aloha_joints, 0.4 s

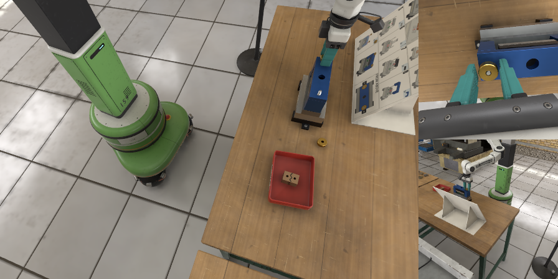R joints -61 78 100 75 -80 -77 151, 837 178 980, 0 0 -100, 22 -98 0, 36. Torso joints 568. Base. Camera 811 -501 1561, -28 40 -87, 90 43 -8
[-1.058, 1.356, 1.750, 1.312, -1.404, -1.346, 2.631, 0.38, 0.568, 0.000, 0.000, 0.000]

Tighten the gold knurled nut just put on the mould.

[-1.059, 1.350, 1.741, 1.312, -1.397, -1.353, 2.306, 0.38, 0.567, 0.000, 0.000, 0.000]
